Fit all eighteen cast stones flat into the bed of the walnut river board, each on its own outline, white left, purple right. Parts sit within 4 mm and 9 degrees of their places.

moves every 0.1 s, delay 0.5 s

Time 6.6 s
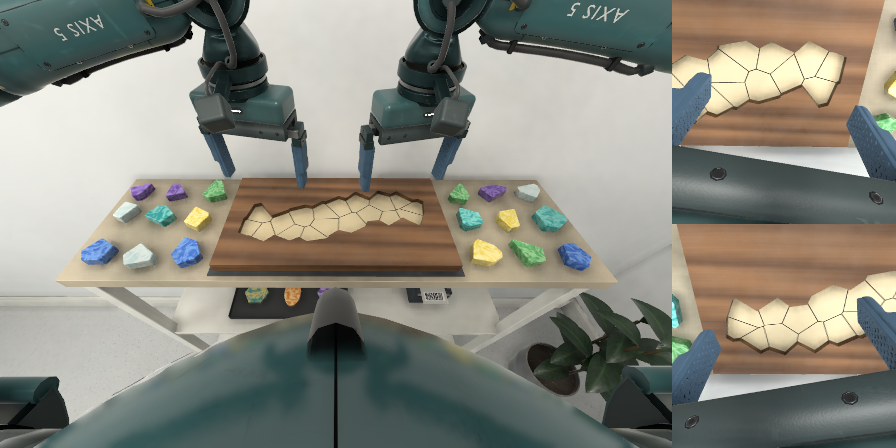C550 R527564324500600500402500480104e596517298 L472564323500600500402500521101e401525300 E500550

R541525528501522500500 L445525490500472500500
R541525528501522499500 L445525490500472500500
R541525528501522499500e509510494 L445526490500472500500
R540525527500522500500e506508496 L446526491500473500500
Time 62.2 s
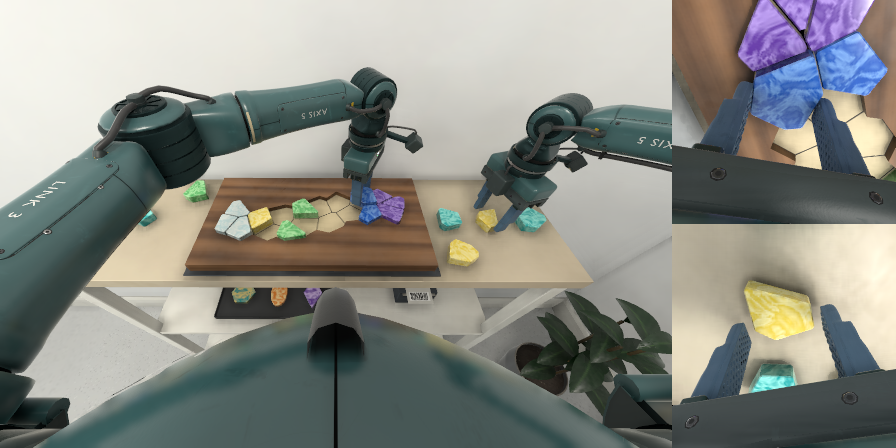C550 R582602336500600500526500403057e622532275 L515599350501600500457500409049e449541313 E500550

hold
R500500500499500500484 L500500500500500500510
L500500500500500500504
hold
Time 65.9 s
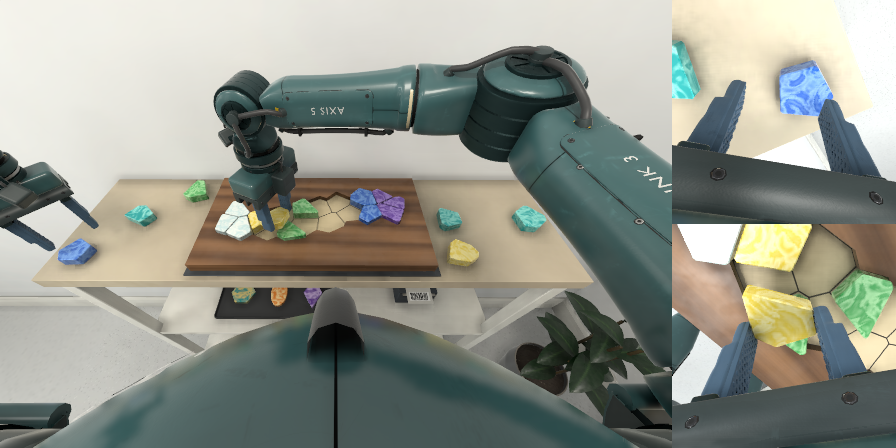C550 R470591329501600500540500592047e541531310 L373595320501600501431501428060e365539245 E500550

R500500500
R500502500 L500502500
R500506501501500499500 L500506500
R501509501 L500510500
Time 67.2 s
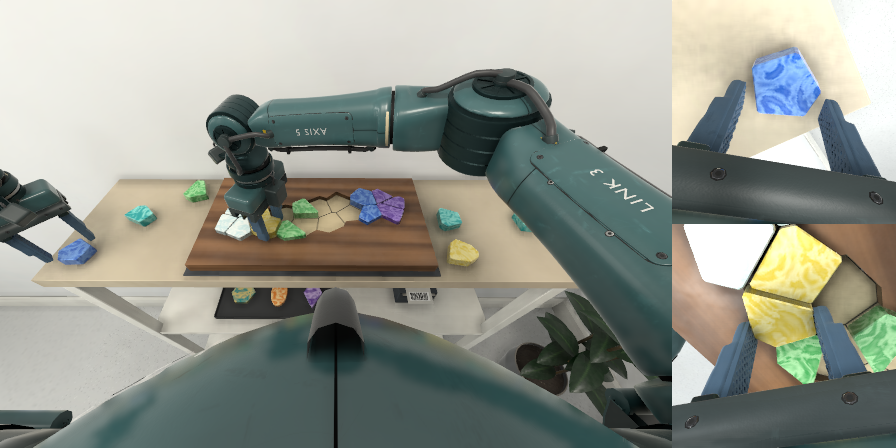C550 R468599329501600501536499593047e539534310 L370603320501600501430501429060e365539244 E500550

hold
R500500500500500500510 L500500500500500500484
R500500500500500500504
hold
hold
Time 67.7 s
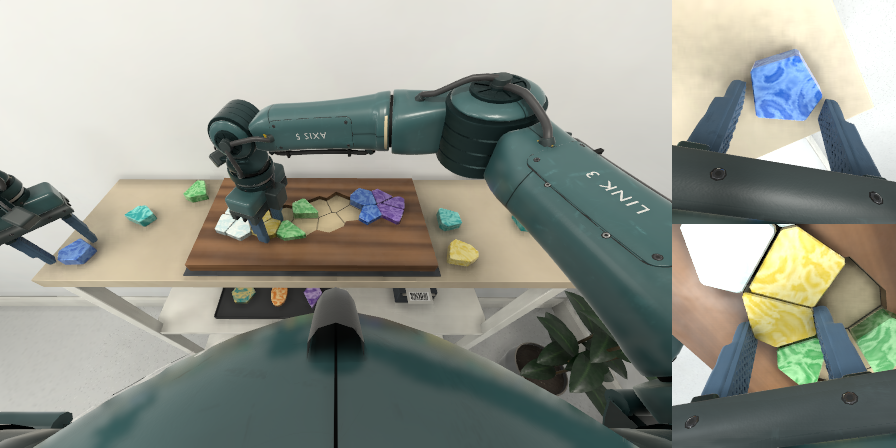C550 R467599329501600501536499593047e539535310 L370604320501600501430501428060e365540244 E500550

R500497500 L500496500
R500492500 L500490500
R502488500500501500500 L503484500500500500490
R505488500500503500500 L507480501500499500500
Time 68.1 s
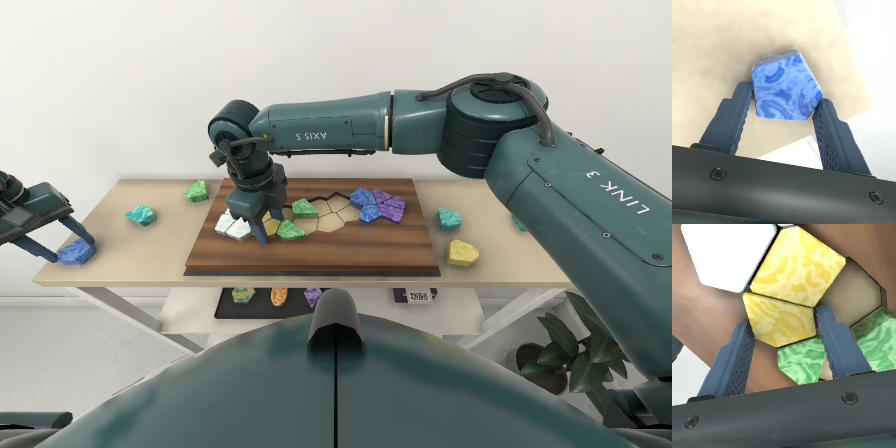C550 R468599329501600501536499593051e539535310 L370604320501600501430501429050e365540244 E500550

R512490501500509500500 L517480503500496500500
R522492503500518500500 L533481506500491500500
R533496505500525500511 L548485508499488500500
R541499505500530500500 L559489510499486500500
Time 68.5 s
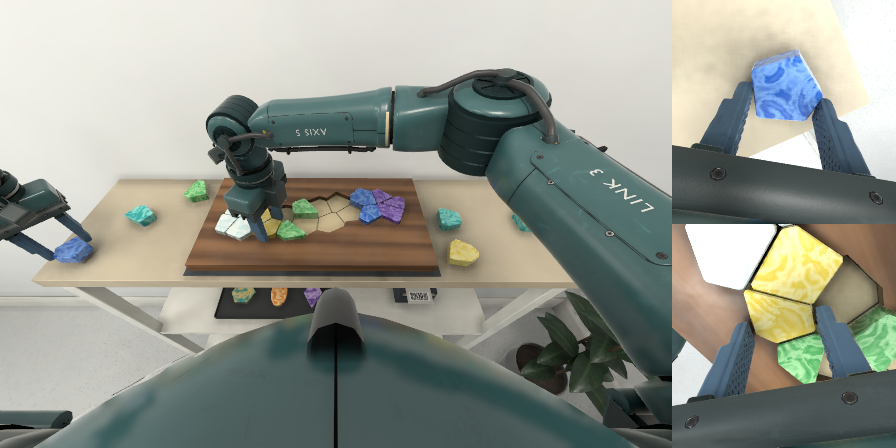C550 R468597329501600501536499593051e539533310 L370600320501600501430501429050e365539244 E500550

R544500505500534500500 L564494510500485499500
R545500505499535500500e542492498 L565498510500484499500e509494533
R545500506499535500500 L566500510500483499500
R545500506500534500500 L565499511500483500500
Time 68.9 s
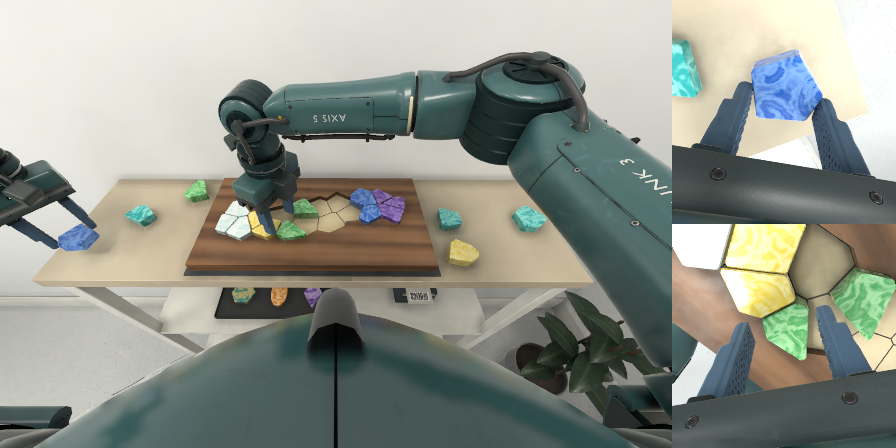C550 R477593330501600501558499582057e548530311 L383592322500600500439500421049e365539248 E500550

R545500506500534500500 L565500510500484500500
R545500505500534500500 L564500510500484500500
R545500505500534500500 L565500510500484499500e531497546
R544500506499534500500 L564500510500484499500e534497544
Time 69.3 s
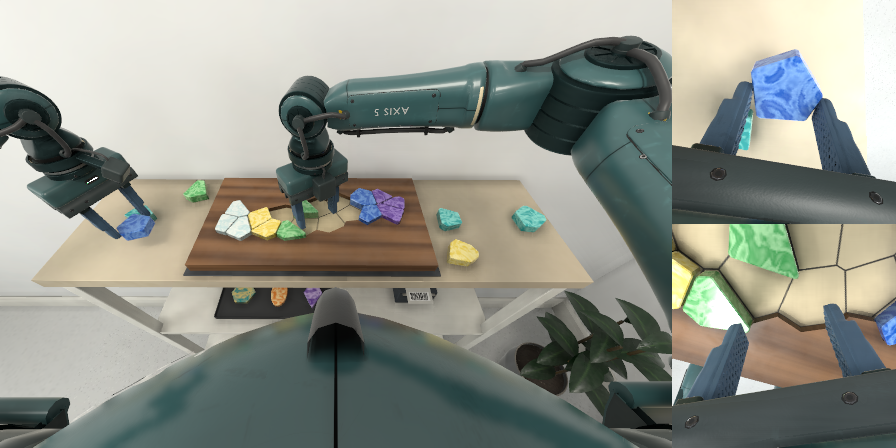C550 R496593332500600500590500543062e567528311 L411590326500600500459500409049e369538263 E500550

R544500506499534500500 L565500511501484500500e539497543
R545500506500534499500 L565500511501484500500
R546500506500535499500 L565499510500483500500
R544500505500534500500 L564499510500483499500
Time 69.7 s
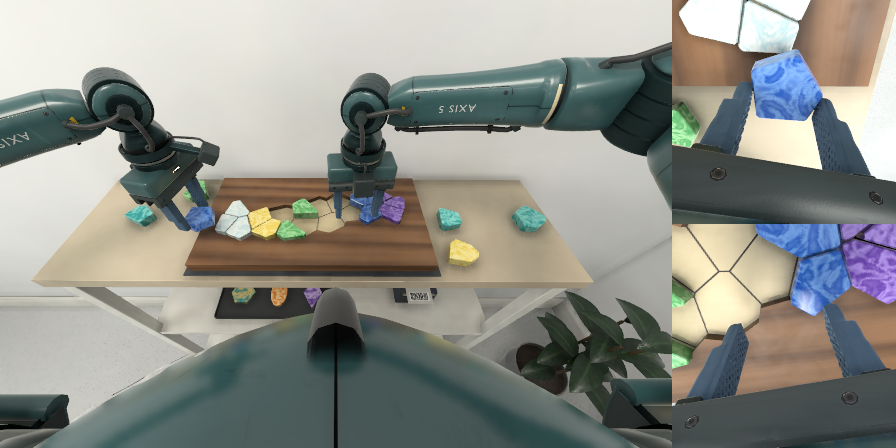C550 R515593334500600501600500493062e584526306 L439591329500600500481500402049e380538282 E500550

R544500505500534500500 L564500510501484499500
R544501505500533500500 L564501510501485500500
R542502505499531500500e521498481 L560502510501485500500
R537503505499528500500e517500484 L554503509501486499500
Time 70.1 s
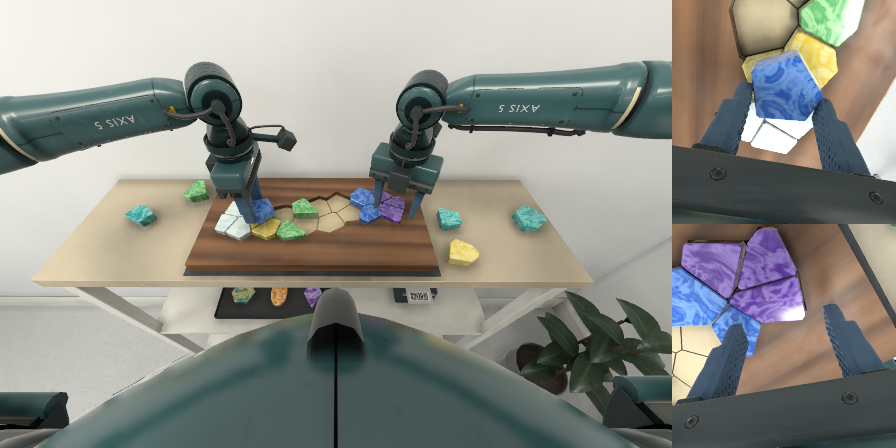C550 R535593336500600500583500444062e598526299 L467590333499600499506499400049e400537301 E500550

R528503504500522500500e512501488 L540504507500490499500
R516504502500513499500e507501493 L522504504500494499500
R507503501500506499500e503500497 L510503502
R502501500e501500499
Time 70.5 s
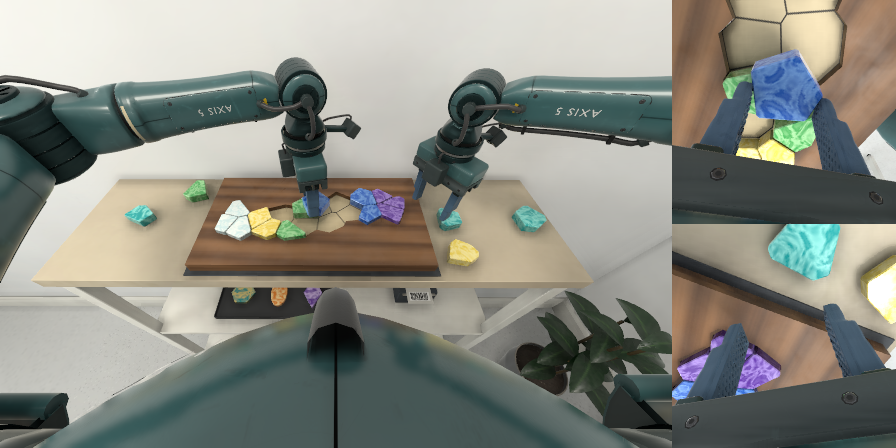C550 R553593338499600500547500412062e609526290 L495591337499600499529500404049e424537311 E500550

Re501500499
R500500500
hold
R500502500 L500502501500500501500
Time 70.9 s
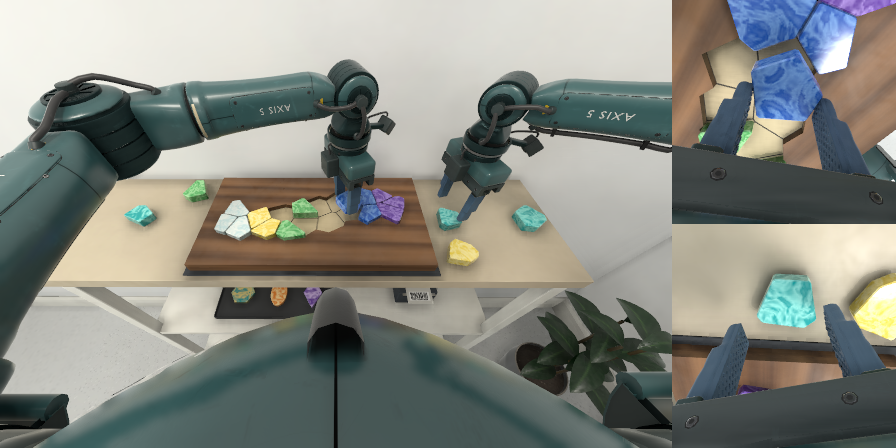C550 R562595339500600500526500403062e613527286 L507592338500600499539499408049e435538313 E500550

R500506500 L499505502
R500510500 L499508502
R500513500 L499511501
R500513500 L499512500
R500511500 L500510500
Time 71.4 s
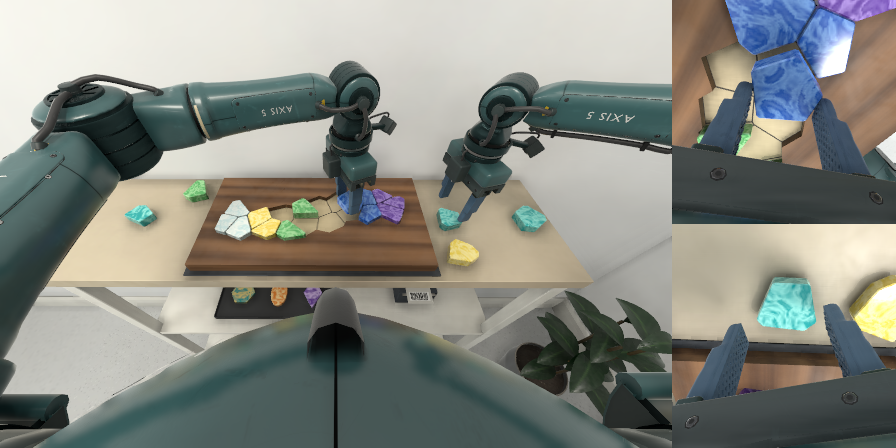C550 R562595339500600500526500403062e613527286 L507592339501600499539499408049e436538313 E500550

R500508500 L501508500
R500506500 L501506499
L500503499
R500501500
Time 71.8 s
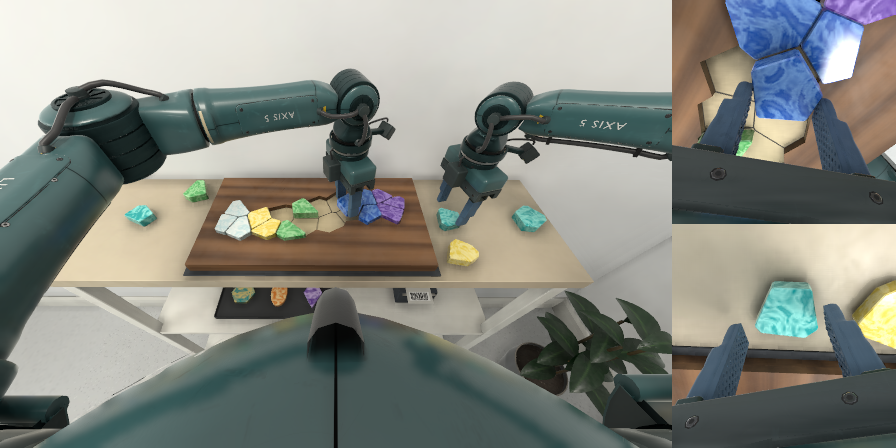C550 R562600339500600500526500403062e613529287 L507596339500600499539499408049e436540313 E500550

hold
L500500500
hold
R500500500500499500484 L500500500500500500510
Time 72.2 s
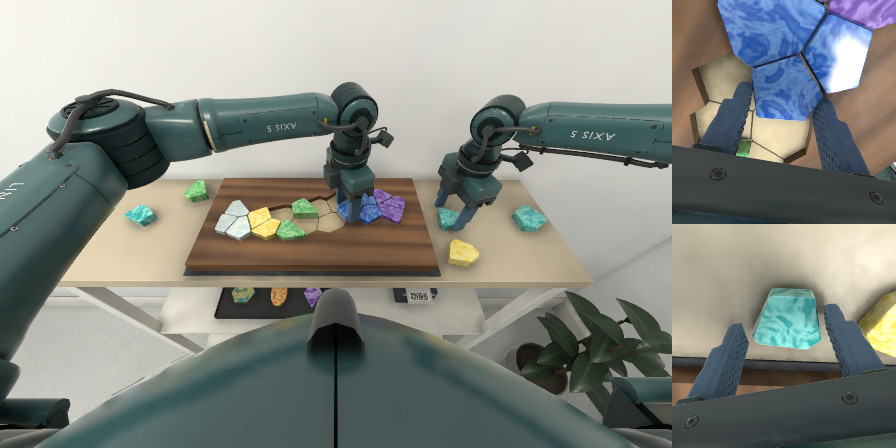C550 R562603339500600500526500403062e612530287 L507600339500600499539499408049e436541313 E500550

L500500500500500500504
hold
hold
hold
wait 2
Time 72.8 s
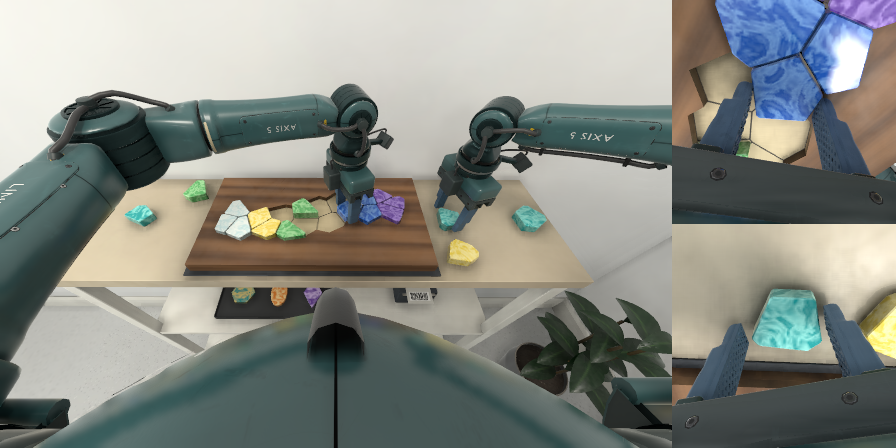C550 R562603339500600500527500404062e612530287 L507600339500600499539500408055e436541313 E500550

hold
R500497500 L500497500
R500490500 L500492500
R499483500500499500490 L498488500
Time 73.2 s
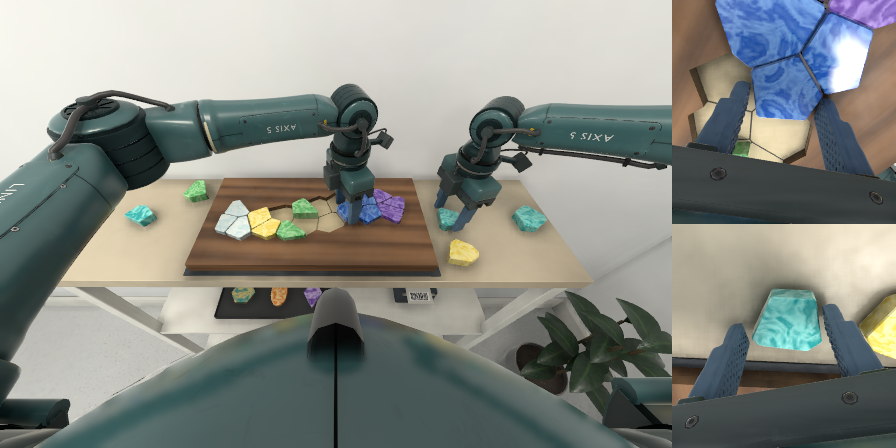C550 R562603339500600500527500404052e612530287 L507600339500600499539500408053e436541313 E500550

R496480500500497500500 L493488500500499500500
R490479502500489500500 L481490500500497500500
R481481503500479500500 L465493501500495500500
R473485505500471500500 L450496501500493500507
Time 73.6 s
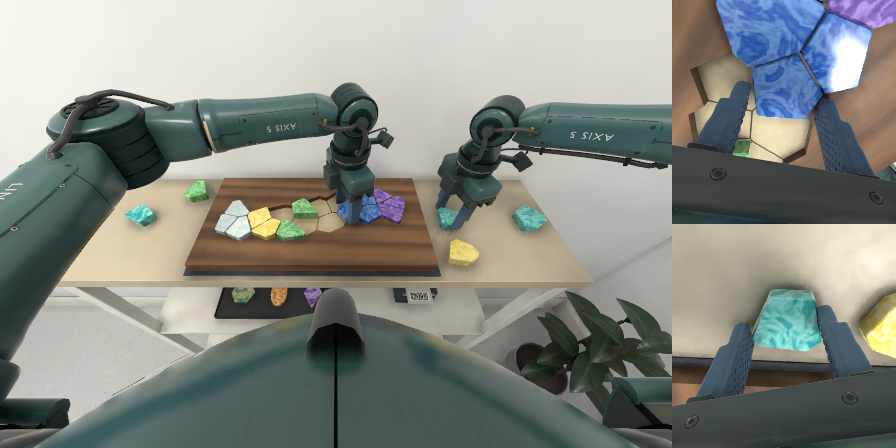C550 R562601339500600500527500404052e613530287 L507598339500600499539500408053e436541313 E500550

R467490506500465500500 L438498500500491500500
R464494506500461500500 L432500500500490500500
R463498506500461500500e473497520 L432500501500490500500e446497476
R463500506500461500500e472498519 L433501501499490500500e450497473
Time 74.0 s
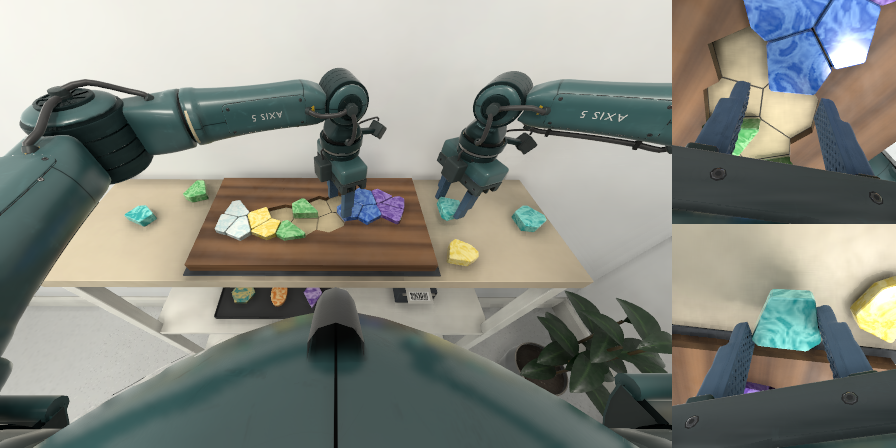C550 R558593340500600500543500409051e611527289 L498594339500600500542500409053e428538312 E500550

R464500506501460501500e473500517 L432500500499490500500
R464500506501460501500 L431500500500490500500
R463500506500460500500 L431500500500490500500
R463500506500460500500 L432500500499490500500
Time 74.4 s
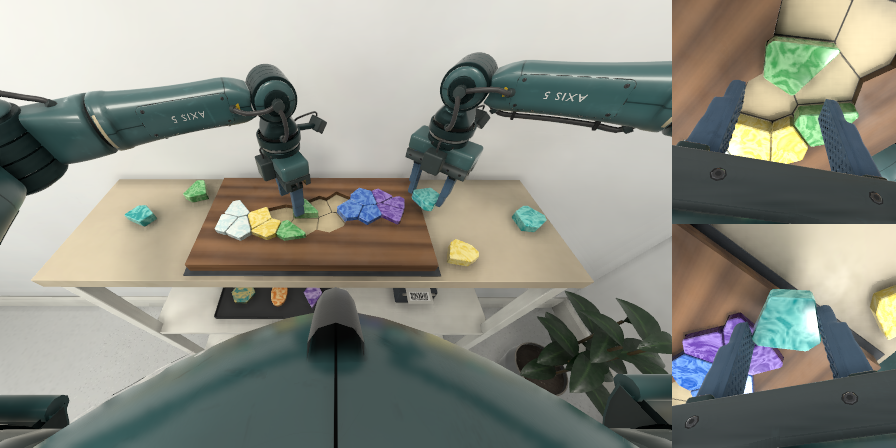C550 R543590343500600500584500446051e601525297 L471593340500600500555500416060e404538303 E500550

R464500506500460500500 L431500501499489500500
R464500506501459500500 L431500501500489501500
R463500506501459500500 L431501500500490501500
R466502505500463500500 L436502500500491500500e485499476
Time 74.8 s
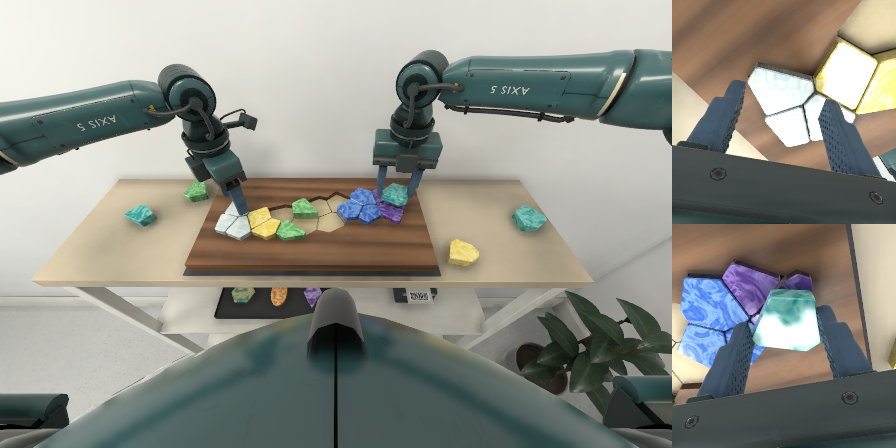C550 R527590345500600500600500502051e588526304 L441593341501600500567500426060e385538289 E500550

R470503505500467501500 L443503501500492500500e490499481
R478504504500475501500 L458504501500494501500e493499488
R487505502500485500500 L475504500500496501500
R494503501500493500500 L489502500
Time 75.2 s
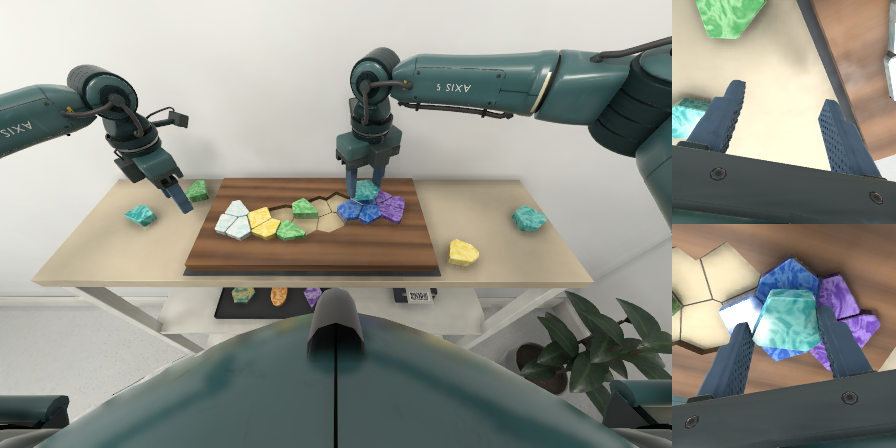C550 R512590348501600500581499558051e574528309 L412594342501600500578499437060e375539275 E500550

L497501500
hold
hold
R501503499 L500504500
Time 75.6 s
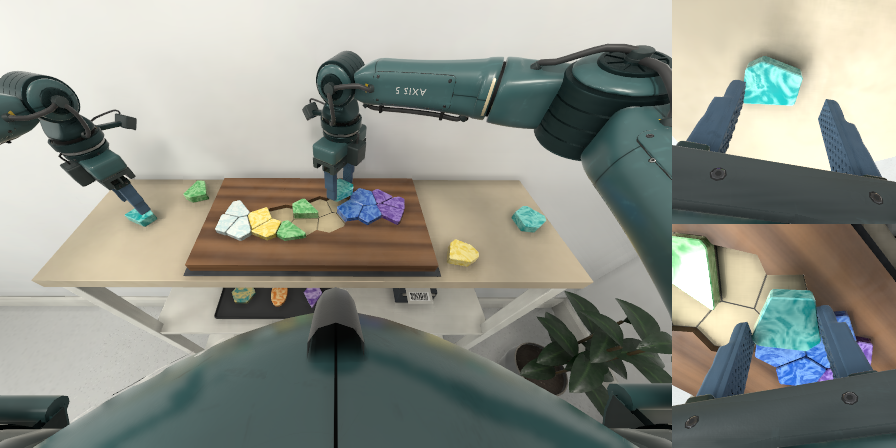C550 R502592350500600500554500584051e565530311 L393595342501600500583499444060e372539269 E500550

R501507498501501500500 L500508500
R501511499 L500512500
R500512500 L500513500
R500511500 L500513500
R500509500 L500511500
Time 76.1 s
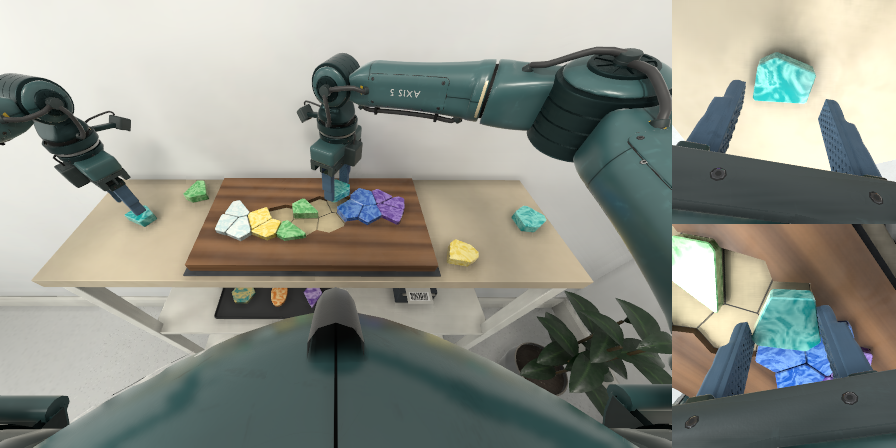C550 R501592350500600500552500585051e565531311 L392596342500600500583500445060e372539269 E500550

R500507501 L500507500
R500505501 L500504500
L500502500
hold
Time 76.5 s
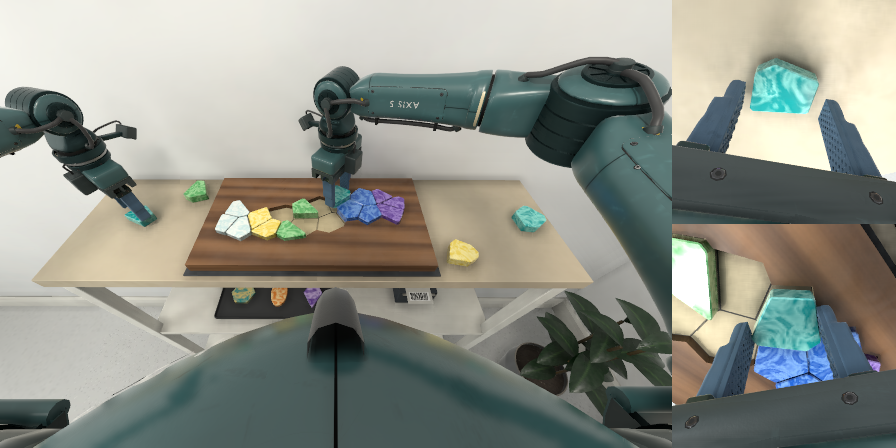C550 R501597350500600501553499585051e565533311 L392601342500600500583500445060e372540269 E500550

hold
R500500500500500500510 L500500500500500500484
R500500500500500500504
hold
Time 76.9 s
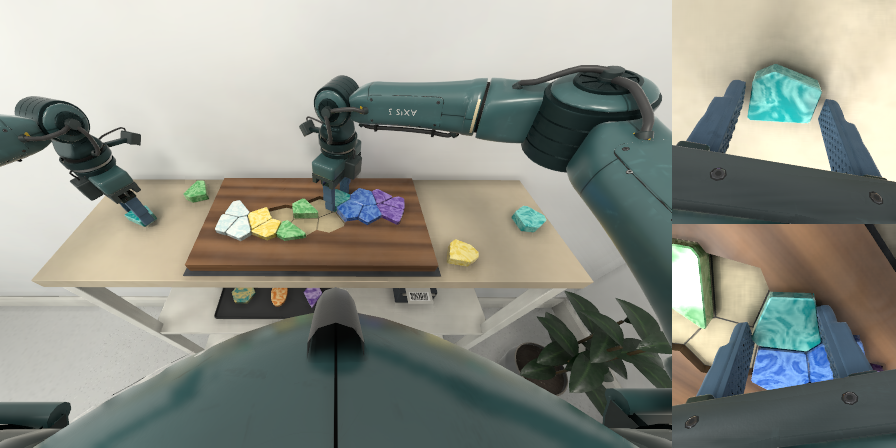C550 R501599350500600501553499585051e565534312 L392604342500600500583500445060e372541269 E500550

hold
L500499500
R500495500 L500493500500500500491
R501490500 L501487500
R504487500500501500500 L504482500
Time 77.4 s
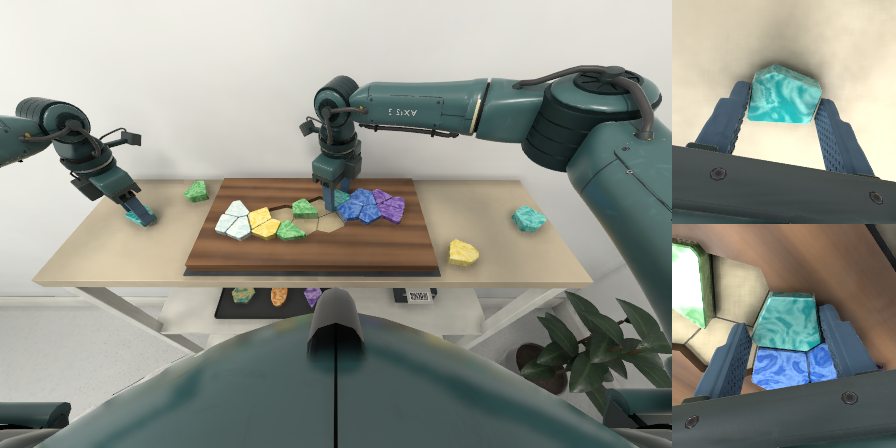C550 R501599350500600501553499585055e565534312 L392604342500600500583500445050e372541269 E500550

R510488499500503500500 L510479501500501500500
R525491497500508500500 L524479502500503500500
R540495495499512500512 L538482502500505500500
R553498494499516500500 L549487503500507500500
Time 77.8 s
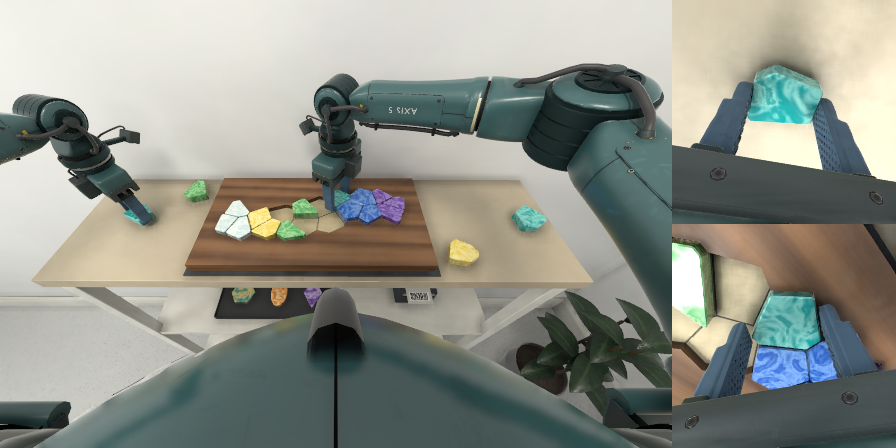C550 R502597350500600501553499585055e565533312 L392601342500600500583500445050e372540269 E500550

R560499493500518500500 L556492503500508500500e514495523
R563500492500519500500 L560497503500508500500e518495527
R564500492499519500500e550496473 L560499503500509500500
R563501492499519500500 L559500503500509499500
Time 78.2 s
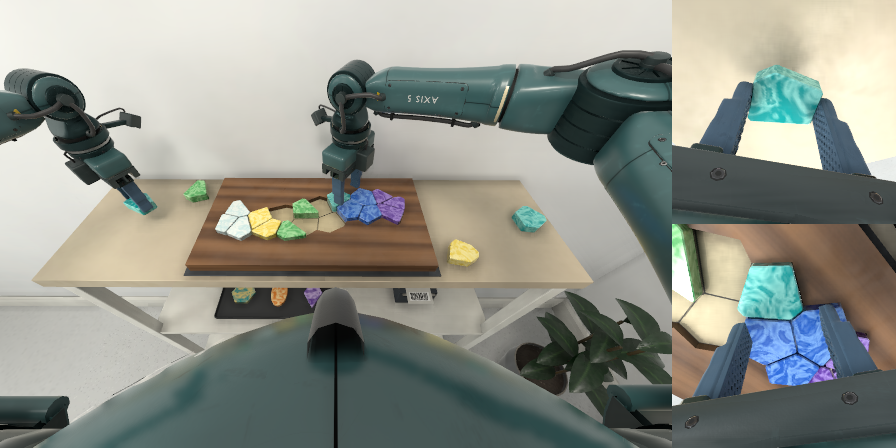C550 R512593349500600501562499579057e575531310 L402593342500600500581500441050e373538272 E500550

R563499493500519499500 L559500504500508499500
R564500492500519499500 L560500503500508500500
R564500493500519500500 L560500504500508500500
R564500493499519500500 L560500503500508500500
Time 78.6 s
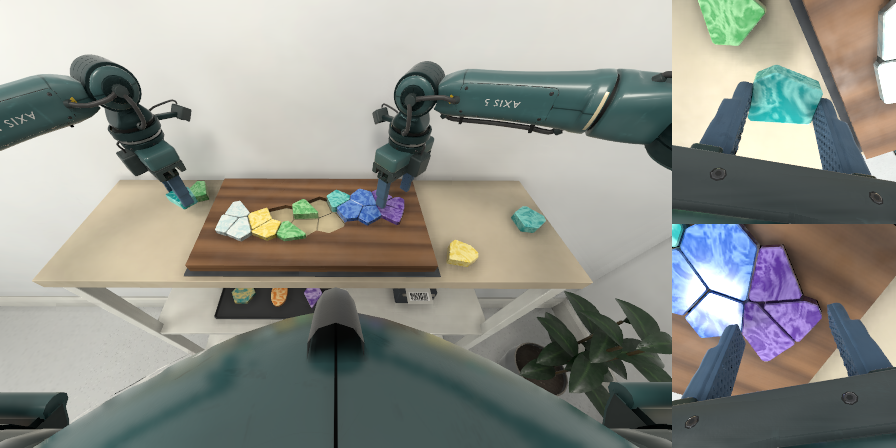C550 R538593345500600500581500559067e597529300 L427591343499600500573500432050e380537283 E500550

R564500493499519500500 L560500503500508500500
R563500493500519500500 L559500503500508499500
R562501492500519499500e519501468 L558501503500508499500
R556502493500517499500 L552502503501508500500
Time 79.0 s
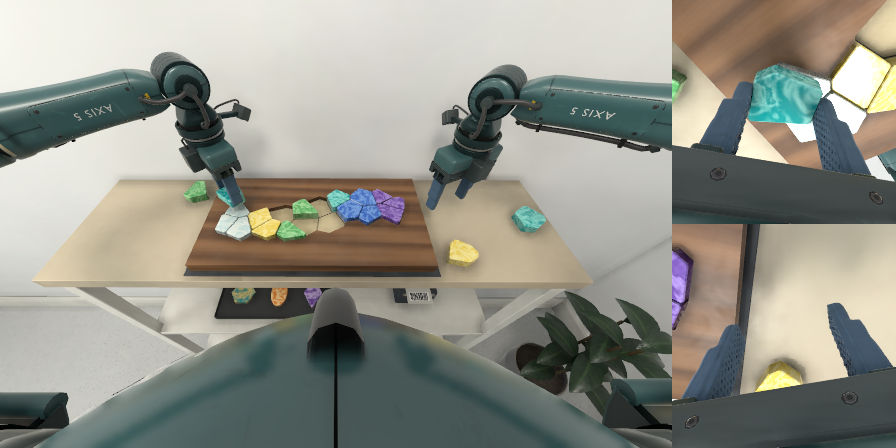C550 R565593341500600501594500533067e614530285 L452591344500600500564500423050e394537296 E500550

R546503495500514499500 L543503503501507500500e536497512
R531504496500509500500 L529504502
R517504498500505500500 L516504501500502500500
R506502500
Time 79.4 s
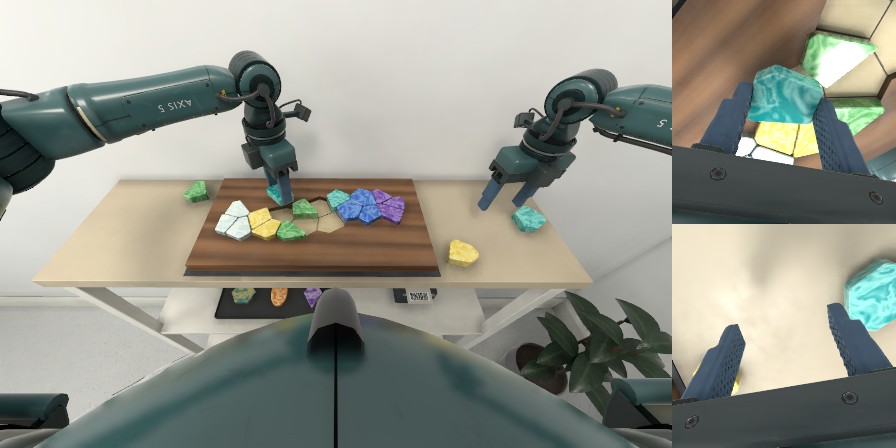C550 R593593338500600500600500505067e625532270 L478591345500600499554499416050e412537307 E500550

hold
hold
hold
R500504499 L500503500
